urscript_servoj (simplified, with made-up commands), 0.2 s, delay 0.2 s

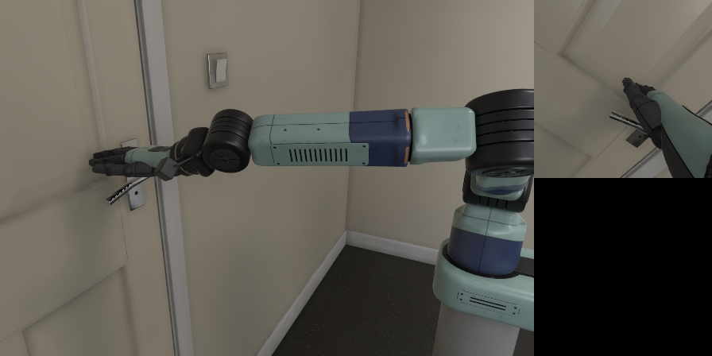R joints 94 -63 102 75 30 23 33, 609 461 1002, 49 2 -87, 87 4 49, 28, tips 55 104 74, 26 141 100, 5 153 102, -17 145 97, -40 122 85. Camera 89 923 1278, 44 -83 -34, -88 -47 -1
servoj([1.6413, -1.1009, 1.7884, 1.3051, 0.5315, 0.4052, 0.5796])
rq_move(180)
set_thumb([0.055, 0.104, 0.074])
set_index([0.026, 0.141, 0.100])
set_middle([0.005, 0.153, 0.102])
set_ring([-0.017, 0.145, 0.097])
set_little([-0.040, 0.122, 0.085])

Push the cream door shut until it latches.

servoj([1.6859, -1.0775, 1.8307, 1.2734, 0.5341, 0.4109, 0.5434])
rq_move(178)
set_thumb([0.056, 0.104, 0.074])
set_index([0.027, 0.144, 0.096])
set_middle([0.004, 0.154, 0.101])
set_ring([-0.017, 0.144, 0.098])
set_little([-0.040, 0.122, 0.086])
